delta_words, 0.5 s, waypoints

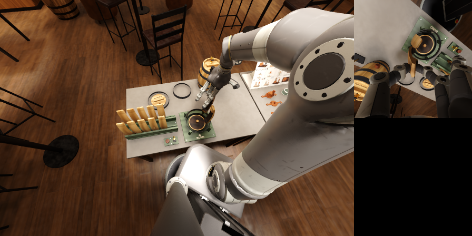R 214 573 429, 0 100 0, -76 0 -64, 9, tips 0 -18 175, 30 105 172, 0 15 177, -30 98 175. Base. Camera 917, 0 91 42, 100 0 0

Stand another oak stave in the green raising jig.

R right 10 down 50 near 10 cw 1 close 9t500513494i500503498m500478490r500500500 B500500500
